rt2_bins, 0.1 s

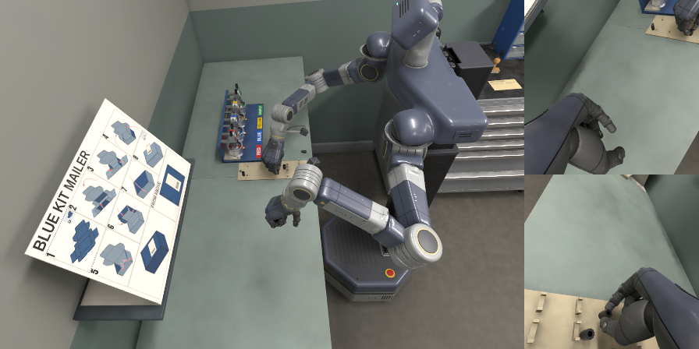R 464 -6 28, 0 0 -100, 42 91 0, 2, tips 15 34 124, 16 58 125, 7 44 68, -9 40 60, -21 40 55. L 419 373 241, -24 11 -96, -88 40 26, 12, tips 15 -27 124, 15 -65 125, 7 -43 74, -10 -40 66, -22 -39 60. Base. Camera 410 880 1074, 8 -64 -77, -100 -2 -9

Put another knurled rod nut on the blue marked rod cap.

0 129 127 137 128 128 128 255 128 128 128 128 128 128 128 128 128 128 128 128 128 128 128 128 128 128 128 128 128 224 128 128 128 128 128 128 128 128 128 128 128 128 128 128 128 128 128 128
